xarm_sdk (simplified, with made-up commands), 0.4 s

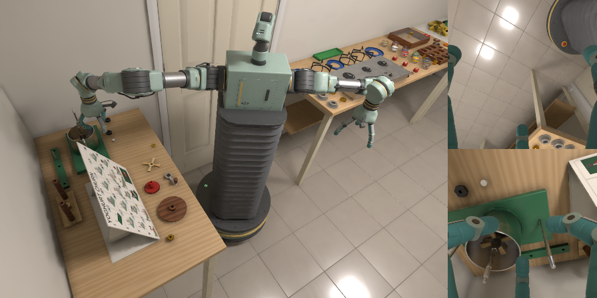R 167 -705 198, 0 -1 -100, 97 -25 0, 59, tips 0 -38 139, 32 19 140, -33 19 140. L 242 441 286, 1 0 -100, 0 -100 0, 142, tips 0 82 147, 71 -41 147, -71 -41 147. Base. Camera 1122 -224 1113, -68 7 -73, 3 100 7
right.set_servo_cartesian([167.0, -704.9, 198.1, 179.8, 0.3, 75.4])
right.set_gripper_position(355)
right.move_thumb(0.0, -37.7, 139.5)
right.move_index(32.4, 18.6, 139.8)
right.move_middle(-32.9, 19.1, 139.8)
left.set_servo_cartesian([241.6, 441.0, 286.1, 179.9, -0.3, 0.1])
left.set_gripper_position(850)
left.move_thumb(0.0, 82.0, 146.6)
left.move_index(71.1, -41.1, 146.5)
left.move_middle(-71.1, -41.1, 146.5)
base.move(0.0, 0.0, 0.0)

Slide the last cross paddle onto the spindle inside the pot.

right.set_servo_cartesian([194.6, -609.4, 136.2, 180.1, 0.2, 84.4])
right.set_gripper_position(356)
right.move_thumb(0.0, -37.5, 139.8)
right.move_index(32.3, 18.9, 139.9)
right.move_middle(-32.7, 19.4, 139.9)
left.set_servo_cartesian([240.9, 440.7, 286.2, 180.0, -0.3, 0.2])
base.move(0.0, 0.1, 0.0)
